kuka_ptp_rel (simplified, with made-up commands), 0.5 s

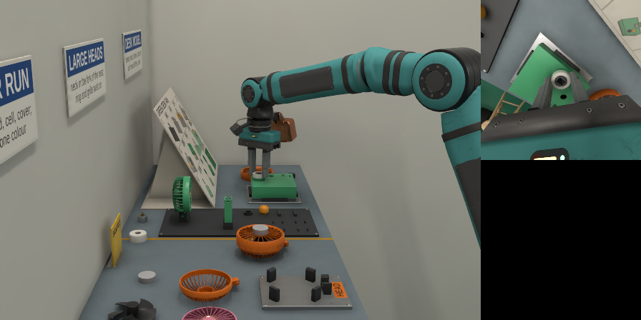R joints 17 21 83 0 76 78, 824 -234 67, 0 0 -100, 100 -9 0, 32. Base. Camera 77 1109 509, 50 -83 -26, -86 -52 1

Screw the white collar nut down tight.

PTP_REL {A1 0.32, A2 -0.24, A3 -1.01, A4 -0.36, A5 0.96, A6 -1.54}
GRIP(43.2)
